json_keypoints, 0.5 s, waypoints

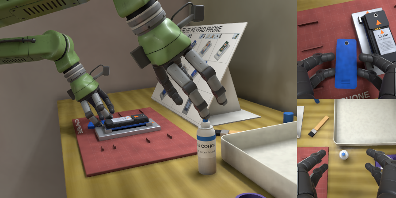R 540 -316 148, 49 -4 -87, -7 -100 0, 89, tips 18 -53 146, 18 52 146, -18 52 146, -18 -53 147. L 463 78 24, 45 -15 -88, -32 -95 0, 46, tips 18 31 130, 18 -31 130, -18 -31 130, -18 31 130. Camera 275 -785 275, 34 91 -22, 93 -36 -8
{"right": {"points": [480.3, -311.3, 252.1, 543.4, -261.2, 147.8, 535.6, -370.2, 147.9], "thumb": [18.4, -53.1, 146.5], "index": [18.4, 52.2, 146.2], "middle": [-18.4, 52.4, 146.3], "ring": [-18.4, -52.8, 146.8]}, "left": {"points": [409.4, 95.9, 129.4, 452.2, 46.5, 23.5, 473.6, 108.8, 23.6], "thumb": [18.4, 31.0, 130.1], "index": [18.4, -30.8, 130.4], "middle": [-18.4, -31.0, 130.4], "ring": [-18.4, 31.0, 130.5]}}

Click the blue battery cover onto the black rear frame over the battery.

{"right": {"points": [480.6, -311.4, 251.8, 543.8, -261.2, 147.5, 536.0, -370.5, 147.7], "thumb": [18.4, -52.5, 146.2], "index": [18.4, 52.6, 146.2], "middle": [-18.4, 52.7, 146.3], "ring": [-18.4, -52.8, 146.1]}, "left": {"points": [409.8, 95.6, 127.9, 453.7, 49.5, 22.0, 472.8, 105.2, 22.1], "thumb": [18.4, 27.7, 130.4], "index": [18.4, -26.6, 130.3], "middle": [-18.4, -27.6, 130.6], "ring": [-18.4, 26.7, 130.3]}}
